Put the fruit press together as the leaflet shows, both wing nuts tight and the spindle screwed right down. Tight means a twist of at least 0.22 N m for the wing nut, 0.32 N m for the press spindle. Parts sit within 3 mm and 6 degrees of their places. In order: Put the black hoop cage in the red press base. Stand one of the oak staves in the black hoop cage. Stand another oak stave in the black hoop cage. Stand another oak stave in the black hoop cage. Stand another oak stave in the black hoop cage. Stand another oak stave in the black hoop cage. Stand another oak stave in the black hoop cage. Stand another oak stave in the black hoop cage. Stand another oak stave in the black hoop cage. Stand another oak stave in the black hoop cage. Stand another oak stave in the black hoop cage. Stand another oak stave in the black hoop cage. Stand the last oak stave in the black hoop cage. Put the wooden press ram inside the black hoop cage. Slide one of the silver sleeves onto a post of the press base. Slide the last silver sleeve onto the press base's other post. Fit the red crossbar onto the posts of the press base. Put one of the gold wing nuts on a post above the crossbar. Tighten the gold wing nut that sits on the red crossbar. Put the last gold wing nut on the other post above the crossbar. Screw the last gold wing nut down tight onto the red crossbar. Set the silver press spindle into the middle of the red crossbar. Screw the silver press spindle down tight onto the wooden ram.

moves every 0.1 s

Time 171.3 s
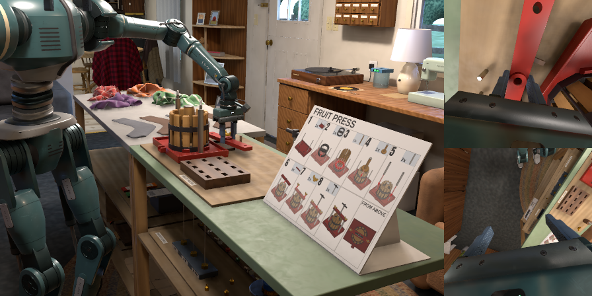C515 R414499538500600500545500590110e341459521 L508617697500600501417501444036e455519727

L494451497500503500500
L490445496500503500500
L485446493500503500500
L480450490500503500500
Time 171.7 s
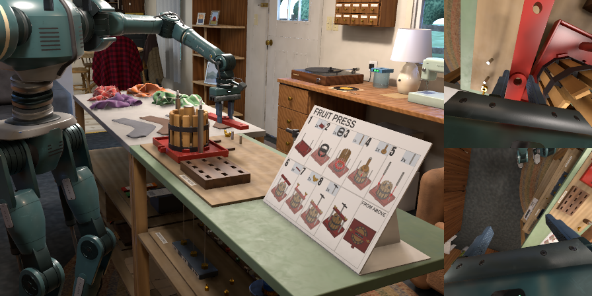C515 R414499538500600500545500590110e341459521 L504596695501600501415501447036e448512736

L475452488500503501500
L469456486500503501500
L465459483499503501500
L462463482499503500500
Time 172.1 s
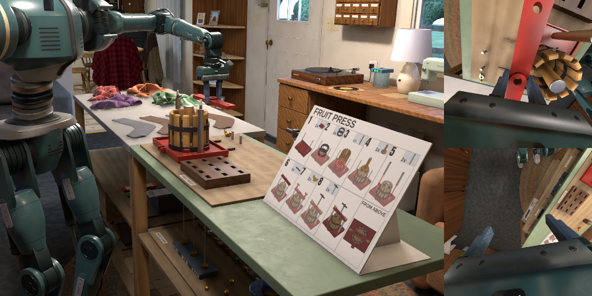C515 R414499538500600500545500590110e341459521 L492578690500600501413501451036e440510742

L461465481500503500500
L459467480500503501500
L459469480500503501500
L463476482500503501500
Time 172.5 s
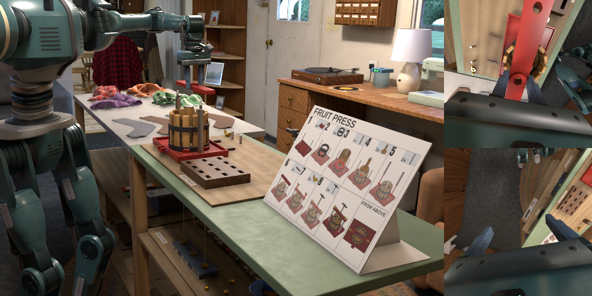C515 R414499538500600500545500590110e341459521 L475564682501600501411501455036e436510746

L469485485
L479502490499502501500
L489515495
L496516498
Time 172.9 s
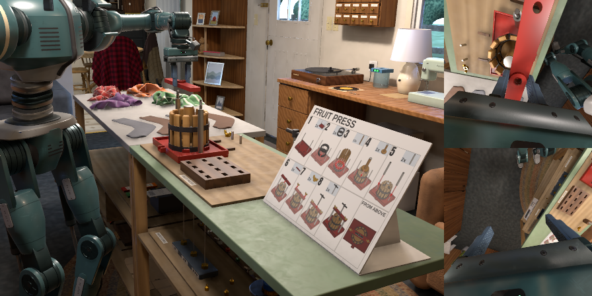C515 R414499538500600500545500590110e341459521 L466564678500600500409500457036e435510746

L499509499
L500503500
hold
L500499500
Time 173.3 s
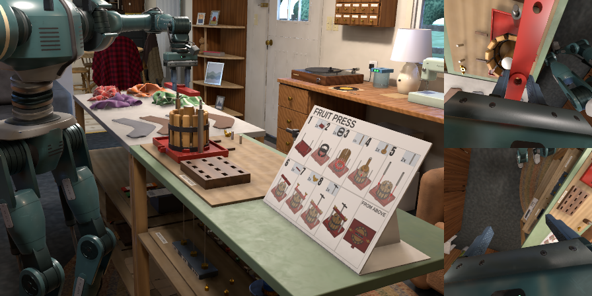C515 R414499538500600500545500590110e341459521 L466566678500600500410500457036e435510746

hold
hold
L506500502
L511502505
L515503507
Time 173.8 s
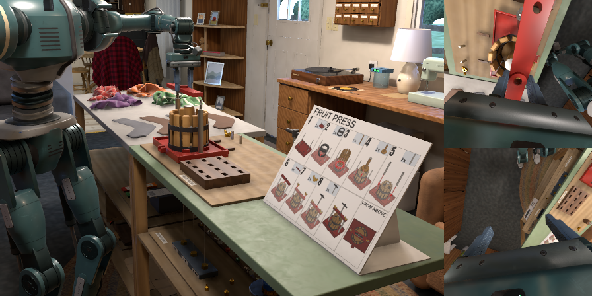C515 R414499538500600500545500590110e341459521 L469567679500600500410500457036e435510746

L514504508500500499500
L510504505
L504503502
L501501500
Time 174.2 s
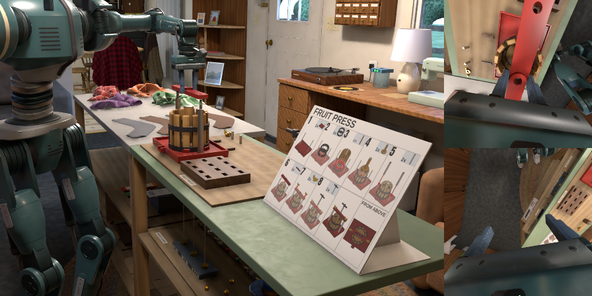C515 R414499538500600500545500590110e341459521 L472569681501600500410501457036e435511746

hold
hold
L499500500
L499502500
L500504500
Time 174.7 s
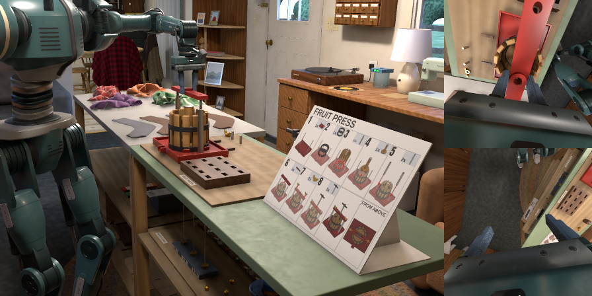C515 R414499538500600500545500590110e341459521 L472570681501600500410501457036e435511746

L500504500
L500504500
L500504500
L500505500
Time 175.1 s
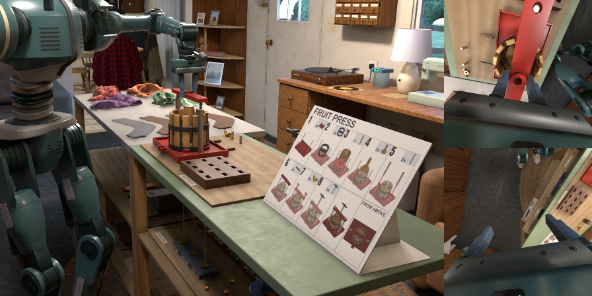C515 R414499538500600500545500590110e341459521 L472572681501600500410501457036e435511746

L500505500
L500505499
L500505499
L500505500
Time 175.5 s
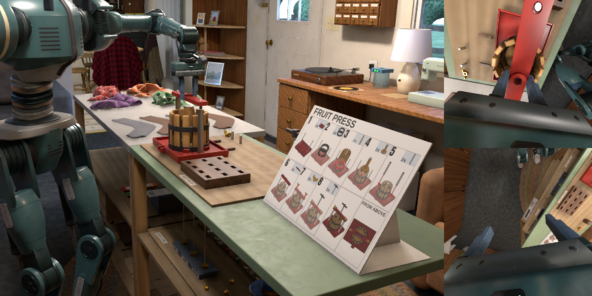C515 R414499538500600500545500590110e341459521 L472575681501600500410501457036e436511746

L500504500
L499504500
L499505500
L500505500
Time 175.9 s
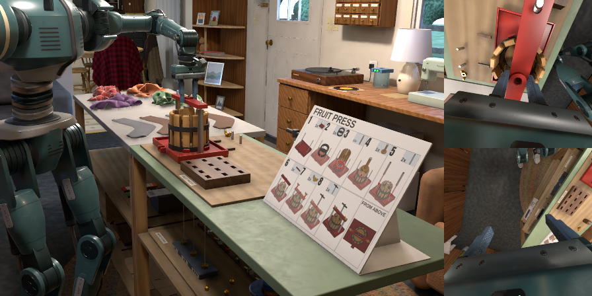C515 R414499538500600500545500590110e341459521 L472578681501600500410501457036e436511746

L500504500
hold
L500501500499500500500
L500499500
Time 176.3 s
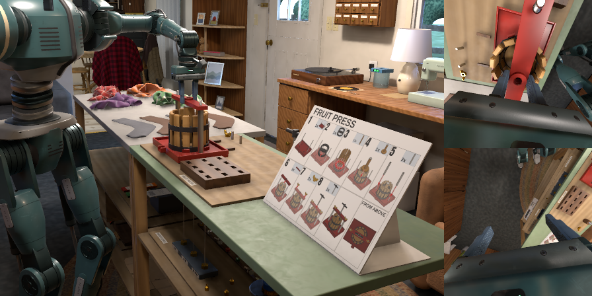C515 R414499538500600500545500590110e341459521 L472578681500600500410500457036e436511745

hold
hold
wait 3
L500500500500500500513
hold
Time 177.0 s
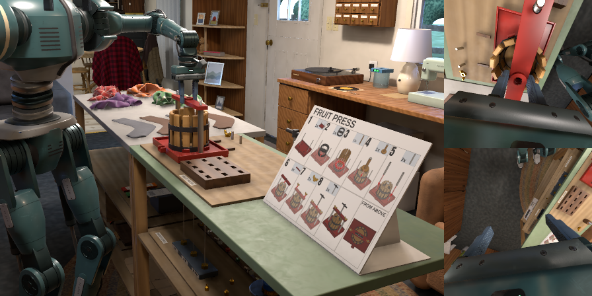C515 R414499538500600500545500590110e341459521 L472578681500600500410500457042e436511745

hold
hold
L500496500
L500487500
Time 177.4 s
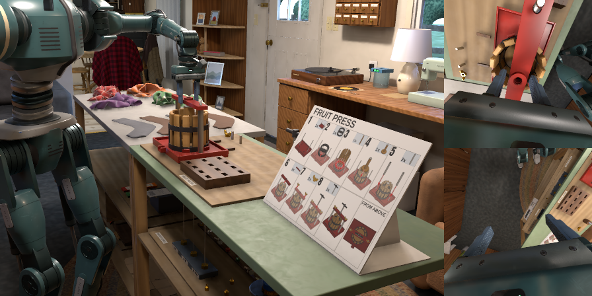C515 R414499538500600500545500590110e341459521 L472577681500600500410500457049e436511745

L502477502499498500484
L506471506500496500500
L514479515500495500500
L525499525500493500500
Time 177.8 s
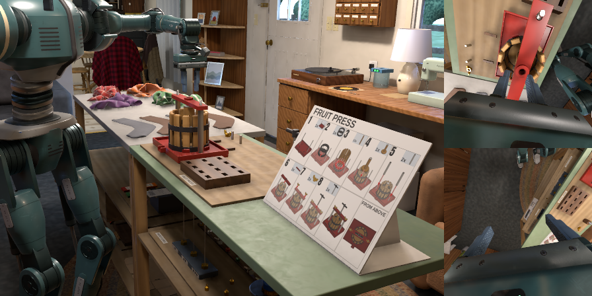C515 R414499537500600500545500590110e341459521 L475568684501600500412500453033e434511747

L532515533500491500500
L534522537500491500500
L532523539500491500500
L530524540501491500500
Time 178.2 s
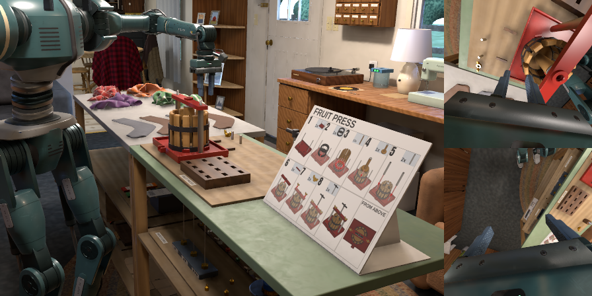C515 R414499538500600500545500590110e341459521 L489575698500600499418499442033e433512747

L528524541501491499500
L526524543500491499500
L524524545500491499500
L522524546500491500500
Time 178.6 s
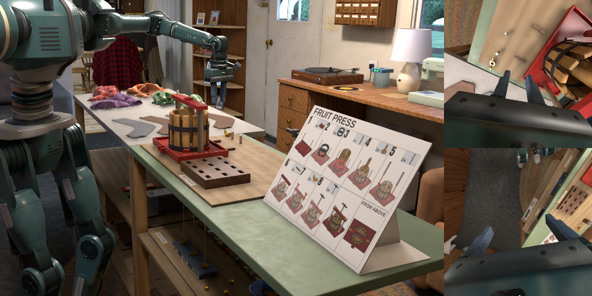C515 R414499538500600500545500590110e341459521 L500585716500600499427500432033e434512747

L519526545500491500500
L516530543501491499500
L513537535501491499500
L509545525500491500500e519507486
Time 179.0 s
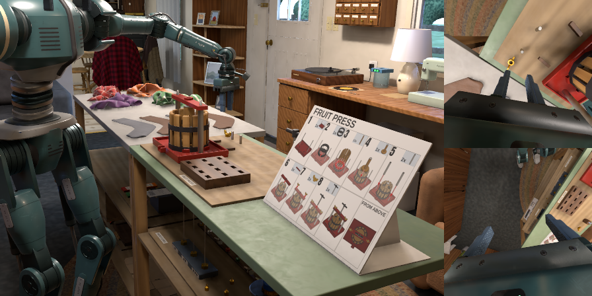C515 R414499538500600500545500590110e341459521 L507598734500600500436500423033e439514743

L505545514500492500500e520510484
L503536506500494499500e515509487
L499526501500496500500
L500515500
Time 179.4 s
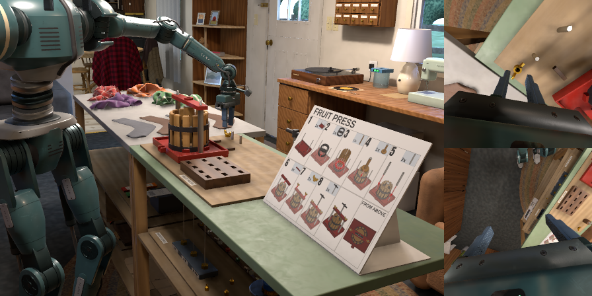C515 R414499538500600500544500590110e341459521 L509613737500600499444499417033e445518738

L500507500
hold
hold
hold
L500500500
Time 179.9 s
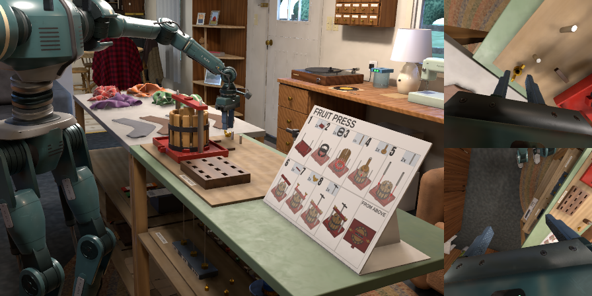C515 R414499538500600500545500590110e341459521 L509615737500600499444500417033e446519737

hold
hold
L500507500
L500513500
L500517500
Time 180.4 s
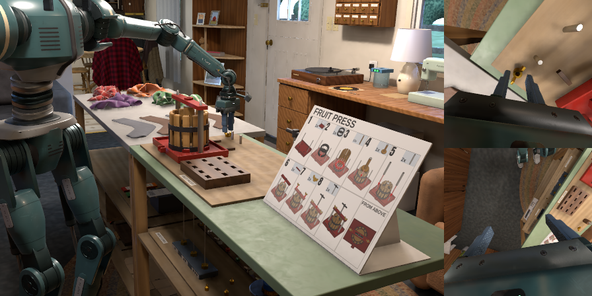C515 R414499538500600500545500590110e341459521 L509618737500600499444500417033e447520736

L500516500
L500512501
L500507500
L500503500
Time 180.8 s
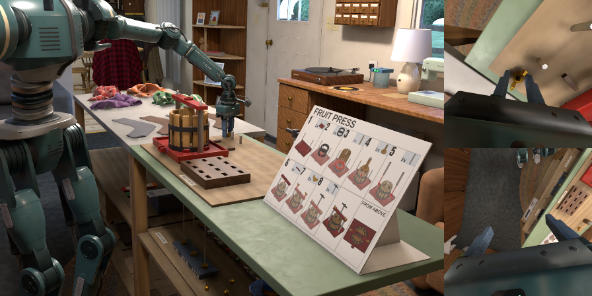C515 R414499538500600500545500590110e341459521 L509623738500600499444500417033e449523733

hold
hold
L500500500500500500467
hold
hold
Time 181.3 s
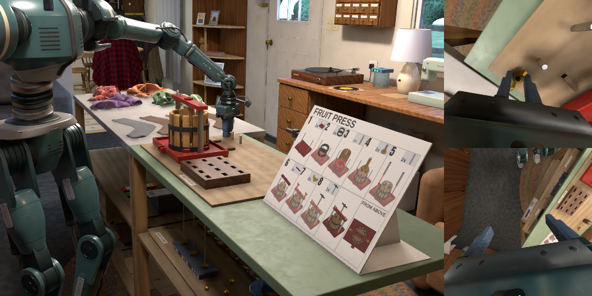C515 R414499538500600500545500590110e341459521 L509623738500600499444500417021e449523733

hold
hold
hold
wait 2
L500491500500502500500
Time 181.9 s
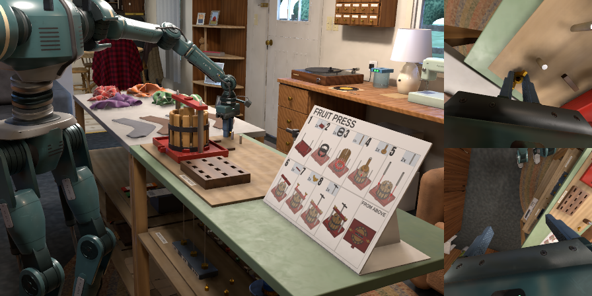C515 R414499538500600500545500590110e341459521 L509623738500600500444500417019e449523733

L500479499500504500500
L499464495500509499500
L497454488500514500500
L494451478500517500500
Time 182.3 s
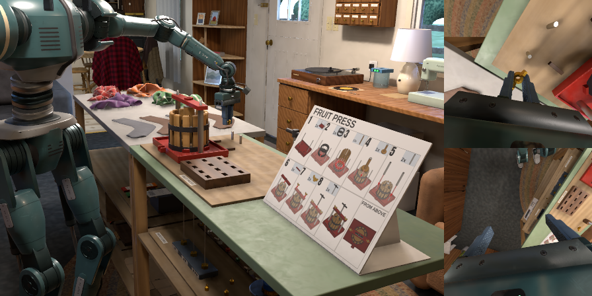C515 R414499538500600500545500590110e341459521 L508607734501600500432500427019e443517740

L491456469500517500500
L489464461500517500500
L487470455500518501500
L486474452500518501500
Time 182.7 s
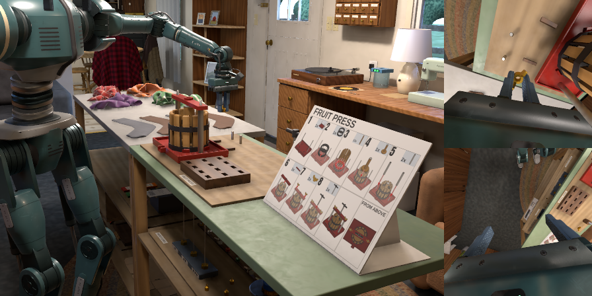C515 R414499538500600500545500590110e341459521 L503592717501600500415501447019e437513745

L486475451500517501500
L486476452500517500500
L486476451500518500500
L486476451500518501500
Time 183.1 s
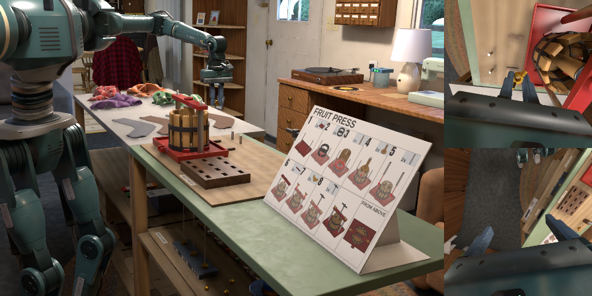C515 R414499538500600499545500590110e341459521 L496582697501600500405501470019e439512744

Re499500500 L486475451500517501500e515493489
L486475451500517500500e517491486
L486475452499517500500
L486476452499517501500
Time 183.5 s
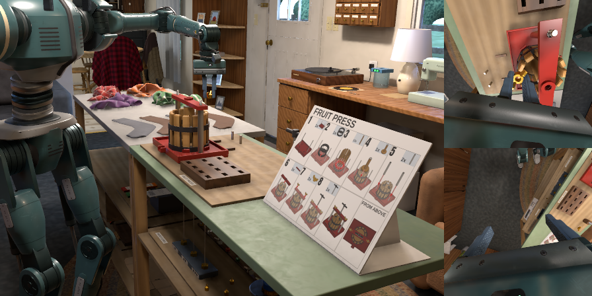C515 R414499538500600500545500590110e341459521 L490572677501600500400501495019e445509738

L487476453500517501500
L487478455500517500500
L488482460500515500500
L491493472500511500500
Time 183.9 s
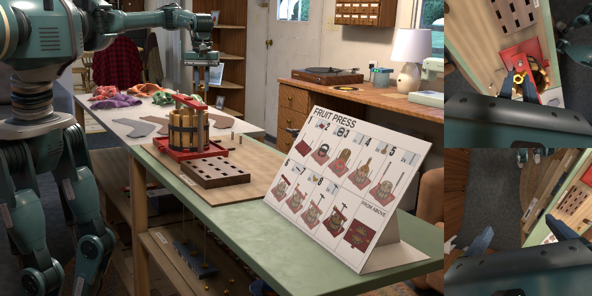C515 R414499537500600499545500590110e341459521 L485563659501600500402500518019e454506728

L496504484500506500500
L499509494499503500500
L500508499
hold
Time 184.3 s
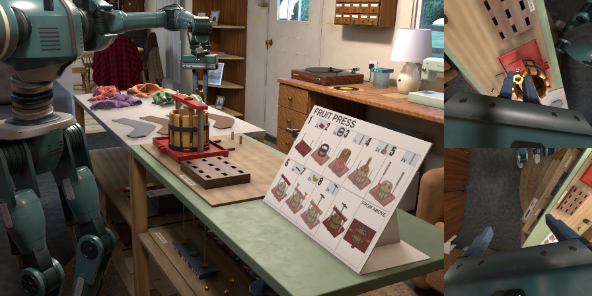C515 R414499538500600499544500590110e341459521 L484566656501600500402501522019e456506726

L500502500
hold
L500500500
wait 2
L500501500
L500503500
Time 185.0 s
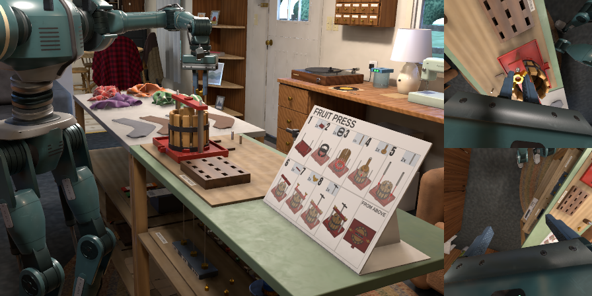C515 R414499538500600500545500590110e341459521 L484566656501600500402501522019e456507726

L500506500
L500506500
L500506500
L500506500e500498500
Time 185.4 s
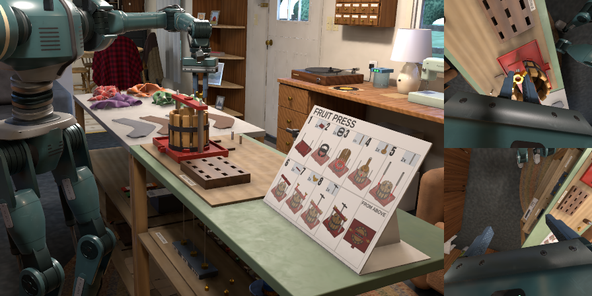C515 R414499538500600500545500590110e341459521 L484569656501600500402501522019e456507726

L500506500
L500505500
L500506500
L500506500
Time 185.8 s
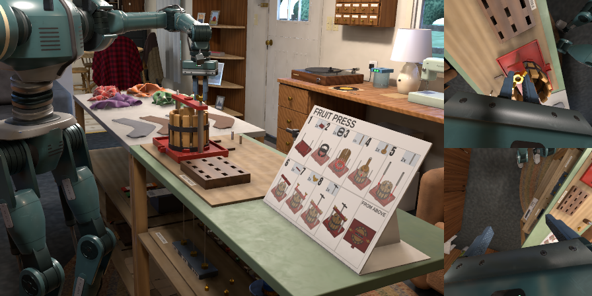C515 R414499538500600500545500590110e341459521 L484571656501600500402501522019e456507725

L500506500
L500505500
L500504500500512500500
L499502500500534500500
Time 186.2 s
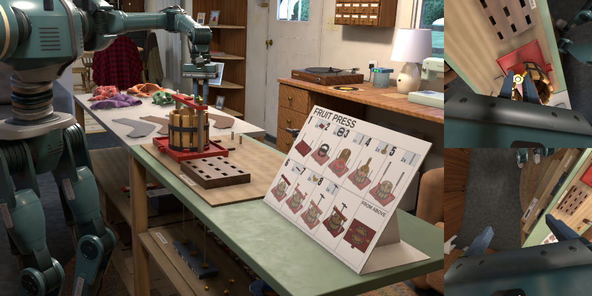C515 R414499537500600500545500590110e341459521 L484573656501600500404501527019e457508725

L499502500500550500500
L499502500500556500500
L499502500500545500500e500499500
L499502500500524500500
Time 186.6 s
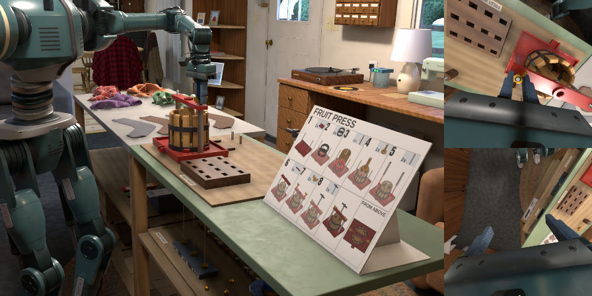C515 R414499538500600500544500590110e341459521 L484573656500600500444500583019e457508725

hold
hold
hold
L500500500
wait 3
L500500500500500500539
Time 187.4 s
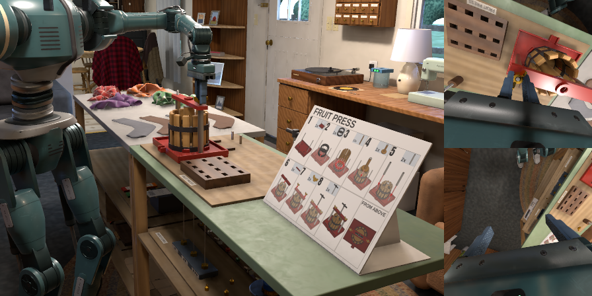C515 R414499538500600500545500590110e341459521 L484573656500600500449500586019e457508725

hold
hold
hold
hold
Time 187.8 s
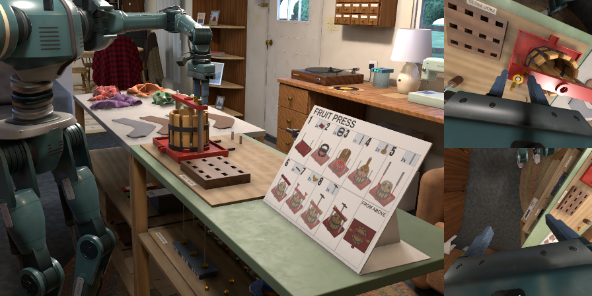C515 R414499538500600500545500590110e341459521 L484573656500600500449500586047e457508725

hold
hold
hold
L507498499500498500500
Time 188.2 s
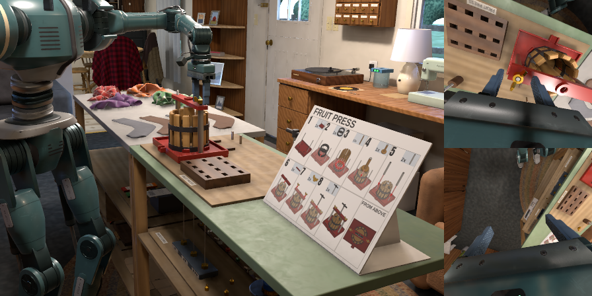C515 R414499538500600500545500590110e341459521 L484573656500600500449500586058e457508725

L522493497500494500500
L532491493500491500500
L528495484500489500500
L513499477501489500500
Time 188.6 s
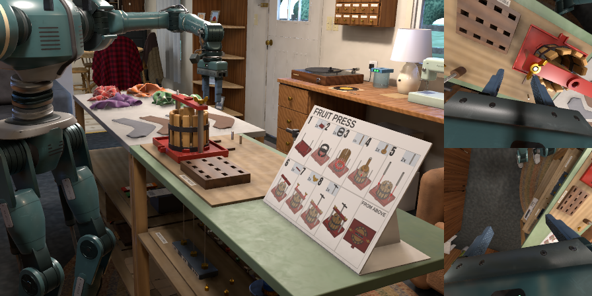C515 R414499538500600499545500590110e341459521 L495571653500600500439500580058e460507719

L496500474500489499500
L484500477500489499500
L475500488500489500500
L474500503500489500500
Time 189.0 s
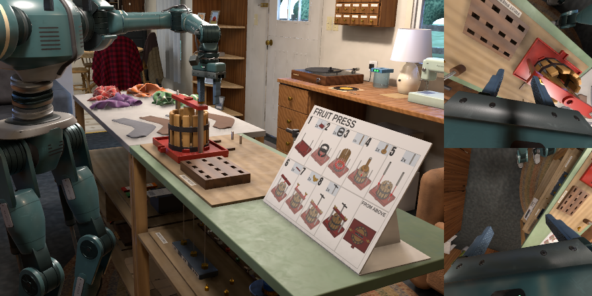C515 R414499537500600500545500590110e341459521 L490571645500600501428500569057e463507714

L482500520499489500500
L494501530499489500500
L510501533500489501500e486497522
L522501526501489501500e494498509
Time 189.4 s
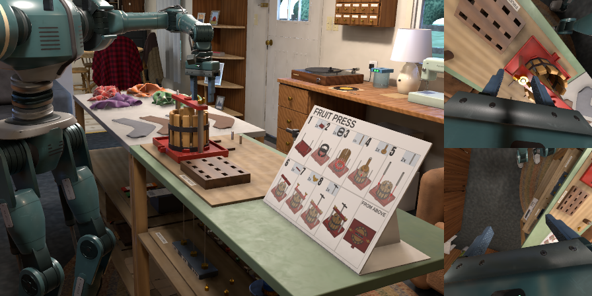C515 R414499538500600500545500590110e341459521 L487571655501600500418501557057e458507723

L530500513501489500500e502500497
L527501496500489500500e509499486
L517500481500490500500e513499479
L505500473500490499500e512498479
